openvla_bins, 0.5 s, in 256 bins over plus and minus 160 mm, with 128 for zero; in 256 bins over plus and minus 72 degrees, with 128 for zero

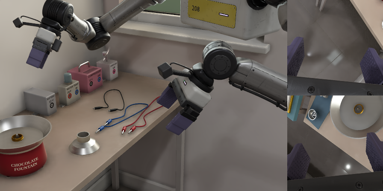R -332 -101 1257, -39 92 -2, -14 -4 99, 94. L 63 44 967, -60 71 36, -17 -56 81, 94. Base. Camera 769, -2 -91 -41

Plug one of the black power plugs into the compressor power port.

126 125 201 121 69 137 255 128 128 128 128 128 128 255 128 128 128
